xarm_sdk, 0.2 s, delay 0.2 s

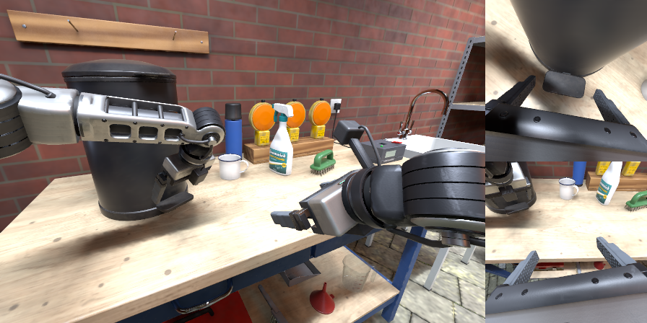R 461 41 133, 63 57 -53, 75 -63 22, 110. L 501 351 83, 16 56 -81, 96 -27 0, 110. Camera 127 33 325, 88 33 -34, 35 -94 0
right.set_servo_cartesian([461.2, 40.9, 132.9, 157.2, -55.1, 69.1])
right.set_gripper_position(850)
left.set_servo_cartesian([500.8, 351.3, 83.3, 179.9, -35.5, 74.6])
left.set_gripper_position(850)

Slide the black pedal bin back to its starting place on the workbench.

right.set_servo_cartesian([461.5, 41.1, 132.7, 157.2, -55.1, 69.1])
left.set_servo_cartesian([503.8, 363.3, 43.5, 179.9, -35.4, 74.6])
